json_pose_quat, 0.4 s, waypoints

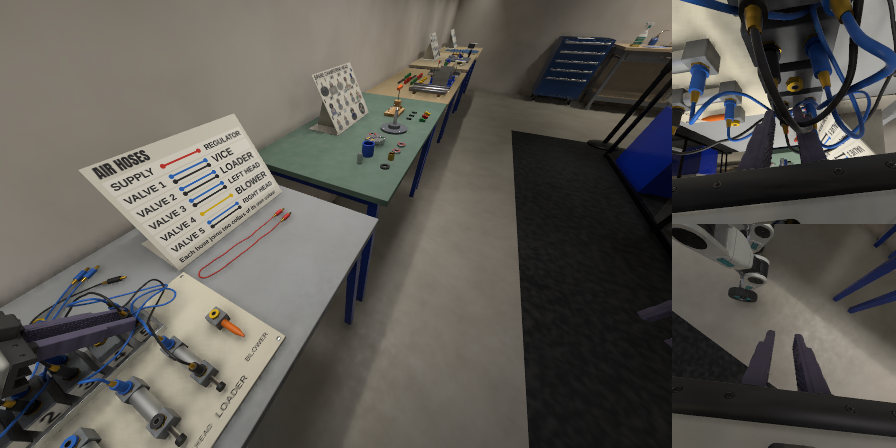R 270 -461 195, 0 34 -94, 100 0 0, 27. L 337 400 91, 61 -35 -71, 49 87 -1, 27. Base. Head -1 44. Camera 152 -1 512, 72 -1 -69, -1 -100 0
{"right": {"position": [0.270, -0.461, 0.195], "rotation": [0.121, -0.696, -0.697, -0.123], "gripper": 0.027}, "left": {"position": [0.337, 0.400, 0.091], "rotation": [0.367, 0.234, 0.895, -0.100], "gripper": 0.027}, "base": [0.000, 0.000, 0.000], "head": [-0.015, 0.763]}

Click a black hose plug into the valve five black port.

{"left": {"position": [0.330, 0.405, 0.102], "rotation": [0.370, 0.233, 0.894, -0.096]}}
